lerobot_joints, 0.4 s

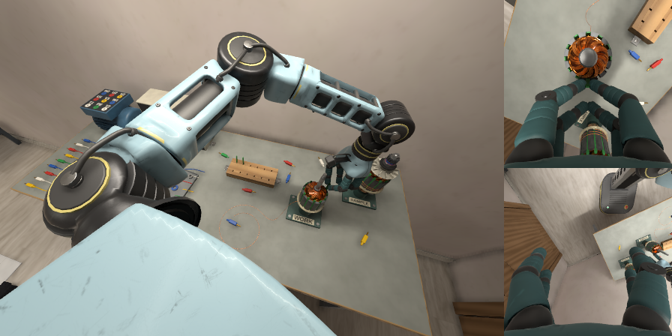R joints 24 145 4 91 -33 115 94, 273 -389 589, 0 0 -100, 0 100 0, 112, tips 19 -66 131, 19 66 131, -19 66 131, -19 -66 131. L joints 100 16 -111 80 -74 81 115, 480 57 179, -12 8 -99, 58 82 0, 2, tips 18 9 131, 19 -10 131, -19 -6 130, -19 6 130. Torso joints 774. Base. Head 42 54. Camera 107 48 645, 43 39 -81, 67 -74 0
{"right_j1.pos": 24.0, "right_j2.pos": 144.8, "right_j3.pos": 4.0, "right_j4.pos": 91.2, "right_j5.pos": -33.3, "right_j6.pos": 115.2, "right_j7.pos": 94.3, "right_grip.pos": 100, "right_thumb_x.pos": 18.6, "right_thumb_y.pos": -65.8, "right_thumb_z.pos": 131.2, "right_index_x.pos": 18.6, "right_index_y.pos": 65.7, "right_index_z.pos": 131.2, "right_middle_x.pos": -18.6, "right_middle_y.pos": 65.7, "right_middle_z.pos": 131.2, "right_ring_x.pos": -18.6, "right_ring_y.pos": -65.7, "right_ring_z.pos": 131.2, "left_j1.pos": 99.6, "left_j2.pos": 15.6, "left_j3.pos": -111.1, "left_j4.pos": 80.4, "left_j5.pos": -73.6, "left_j6.pos": 81.0, "left_j7.pos": 115.1, "left_grip.pos": 2, "left_thumb_x.pos": 18.5, "left_thumb_y.pos": 8.5, "left_thumb_z.pos": 130.7, "left_index_x.pos": 18.6, "left_index_y.pos": -9.6, "left_index_z.pos": 131.1, "left_middle_x.pos": -18.6, "left_middle_y.pos": -6.0, "left_middle_z.pos": 129.9, "left_ring_x.pos": -18.6, "left_ring_y.pos": 5.6, "left_ring_z.pos": 130.0, "t1.pos": 774.2, "forward.pos": 0.0, "left.pos": 0.0, "turn_left.pos": 0.0, "pan.pos": 42.1, "tilt.pos": 54.0}

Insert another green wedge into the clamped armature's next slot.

{"right_j1.pos": 24.0, "right_j2.pos": 144.8, "right_j3.pos": 4.0, "right_j4.pos": 91.2, "right_j5.pos": -33.3, "right_j6.pos": 115.2, "right_j7.pos": 94.3, "right_grip.pos": 100, "right_thumb_x.pos": 18.6, "right_thumb_y.pos": -65.8, "right_thumb_z.pos": 131.2, "right_index_x.pos": 18.6, "right_index_y.pos": 65.7, "right_index_z.pos": 131.2, "right_middle_x.pos": -18.6, "right_middle_y.pos": 65.7, "right_middle_z.pos": 131.2, "right_ring_x.pos": -18.6, "right_ring_y.pos": -65.7, "right_ring_z.pos": 131.2, "left_j1.pos": 98.5, "left_j2.pos": 15.4, "left_j3.pos": -111.7, "left_j4.pos": 80.1, "left_j5.pos": -74.3, "left_j6.pos": 79.9, "left_j7.pos": 115.1, "left_grip.pos": 0, "left_thumb_x.pos": 18.5, "left_thumb_y.pos": 1.0, "left_thumb_z.pos": 127.4, "left_index_x.pos": 18.6, "left_index_y.pos": 2.6, "left_index_z.pos": 125.4, "left_middle_x.pos": -18.6, "left_middle_y.pos": 2.9, "left_middle_z.pos": 125.5, "left_ring_x.pos": -18.6, "left_ring_y.pos": -3.3, "left_ring_z.pos": 125.5, "t1.pos": 774.2, "forward.pos": -0.1, "left.pos": -0.1, "turn_left.pos": 0.0, "pan.pos": 42.0, "tilt.pos": 54.0}
